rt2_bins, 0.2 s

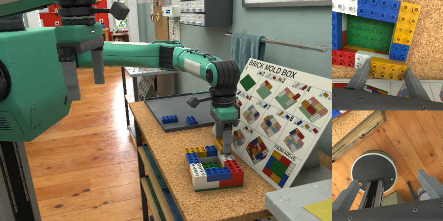R 382 -241 306, 0 0 -100, 0 -100 0, 110. L 657 7 66, 2 0 -100, -29 96 0, 62. Base. Camera 649 -786 451, -18 92 -33, 98 18 -5

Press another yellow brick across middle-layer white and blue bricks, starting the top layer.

0 128 128 128 128 128 128 0 128 128 128 128 128 128 133 128 128 128
